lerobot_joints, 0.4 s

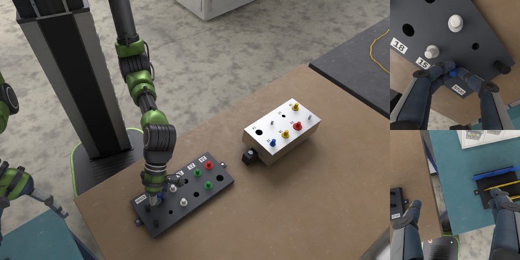R joints -1 16 106 40 -95 84, 645 -137 204, 53 2 -85, 14 -99 6, 126, tips 0 -75 146, 12 74 147, -12 74 147. L joints 0 11 89 23 -67 143, 593 180 38, 0 0 -100, 83 -56 0, 2, tips 0 11 145, 12 -9 146, -12 -9 147. Torso joints 676. Base. Camera 1017 153 896, -58 20 -79, 33 94 0
{"right_j1.pos": -1.2, "right_j2.pos": 16.5, "right_j3.pos": 105.5, "right_j4.pos": 40.2, "right_j5.pos": -94.6, "right_j6.pos": 84.0, "right_grip.pos": 100, "right_thumb_x.pos": 0.0, "right_thumb_y.pos": -74.8, "right_thumb_z.pos": 145.6, "right_index_x.pos": 11.5, "right_index_y.pos": 73.7, "right_index_z.pos": 146.7, "right_middle_x.pos": -11.5, "right_middle_y.pos": 73.6, "right_middle_z.pos": 146.7, "left_j1.pos": -0.3, "left_j2.pos": 11.1, "left_j3.pos": 89.4, "left_j4.pos": 22.6, "left_j5.pos": -67.4, "left_j6.pos": 143.5, "left_grip.pos": 2, "left_thumb_x.pos": 0.0, "left_thumb_y.pos": 10.5, "left_thumb_z.pos": 144.8, "left_index_x.pos": 11.5, "left_index_y.pos": -8.6, "left_index_z.pos": 146.2, "left_middle_x.pos": -11.5, "left_middle_y.pos": -9.0, "left_middle_z.pos": 146.7, "t1.pos": 676.5, "forward.pos": 0.0, "left.pos": 0.0, "turn_left.pos": 0.0}

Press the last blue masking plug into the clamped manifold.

{"right_j1.pos": -1.2, "right_j2.pos": 16.4, "right_j3.pos": 105.6, "right_j4.pos": 40.2, "right_j5.pos": -94.7, "right_j6.pos": 84.1, "right_grip.pos": 100, "right_thumb_x.pos": 0.0, "right_thumb_y.pos": -74.8, "right_thumb_z.pos": 145.6, "right_index_x.pos": 11.5, "right_index_y.pos": 73.6, "right_index_z.pos": 146.8, "right_middle_x.pos": -11.5, "right_middle_y.pos": 73.6, "right_middle_z.pos": 146.8, "left_j1.pos": 5.3, "left_j2.pos": 7.3, "left_j3.pos": 102.0, "left_j4.pos": 25.1, "left_j5.pos": -71.9, "left_j6.pos": 140.5, "left_grip.pos": 0, "left_thumb_x.pos": 0.0, "left_thumb_y.pos": 6.4, "left_thumb_z.pos": 143.4, "left_index_x.pos": 11.5, "left_index_y.pos": -6.1, "left_index_z.pos": 145.2, "left_middle_x.pos": -11.5, "left_middle_y.pos": -5.0, "left_middle_z.pos": 145.3, "t1.pos": 676.5, "forward.pos": 0.0, "left.pos": -0.1, "turn_left.pos": 0.0}
